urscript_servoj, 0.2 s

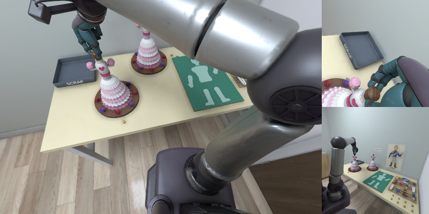R joints -5 9 50 78 -9 59 5, 379 384 265, -1 0 -100, 65 76 -1, 18, tips 15 30 124, 24 63 125, 6 63 125, -10 41 57, -22 41 52. Torso joints 436. Base. Camera 9 157 546, 52 2 -86, 3 -100 0
servoj([-0.0857, 0.1560, 0.8755, 1.3674, -0.1648, 1.0353, 0.0855])
rq_move(206)
set_thumb([0.015, 0.030, 0.124])
set_index([0.024, 0.063, 0.125])
set_middle([0.006, 0.063, 0.125])
set_ring([-0.010, 0.041, 0.057])
set_little([-0.022, 0.041, 0.052])
set_torso([0.436])
set_base([0.000, 0.000, 0.0000])

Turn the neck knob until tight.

servoj([-0.3497, 0.1792, 0.7720, 1.3348, -0.5862, 1.2187, 0.8308])
rq_move(245)
set_thumb([0.018, 0.048, 0.118])
set_index([0.023, 0.054, 0.122])
set_middle([0.005, 0.053, 0.121])
set_little([-0.021, 0.041, 0.051])
set_base([0.000, 0.000, -0.0001])
